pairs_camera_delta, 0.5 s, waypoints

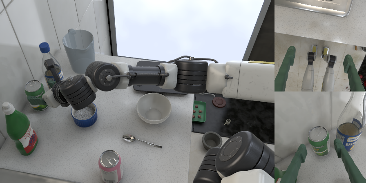R -319 3 945, -64 0 76, 61 -60 52, 72. L 146 312 678, 1 66 75, 18 -74 65, 124. Camera 821, -1 -66 -75

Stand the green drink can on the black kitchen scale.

R: position x=-43 y=+2 z=+48 rotation rx=+0.0 ry=-0.1 rz=-0.1 | L: position x=+0 y=+0 z=+0
